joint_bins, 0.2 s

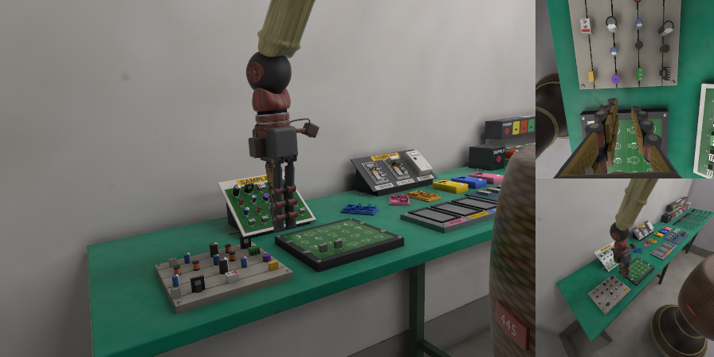R joints 34 22 36 93 0 29 -64, 473 -301 886, -1 0 -100, 50 -87 -1, 20. Torso joints 287. Base. Camera 438 401 1111, 8 -98 -20, -100 -6 -7

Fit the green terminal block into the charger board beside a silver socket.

121 143 123 111 128 134 135 39 128 128 128 128
